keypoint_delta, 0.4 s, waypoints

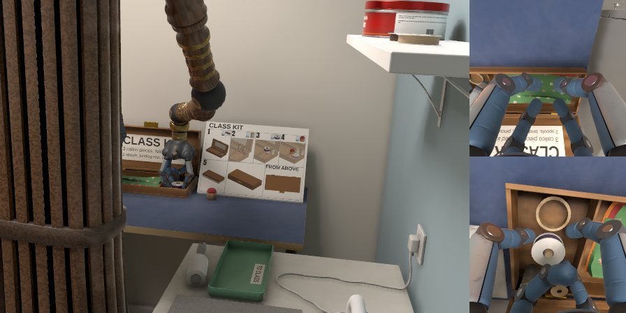R -199 642 1999, 0 100 0, -67 0 74, 64, tips 0 -41 179, 52 0 179, 0 43 179, 26 0 113. L -460 494 1906, 3 99 13, -81 10 -58, 34, tips 0 27 179, 27 0 179, 0 -27 179, -27 0 179. Base. Camera 673, 1 25 97, 100 -4 0

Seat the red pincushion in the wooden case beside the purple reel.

R500492500497500503503500497t500500500i500500500m499501499r500500500 L500500500503500503496501498t500500500i500500500m500500500r499500500 B500500500
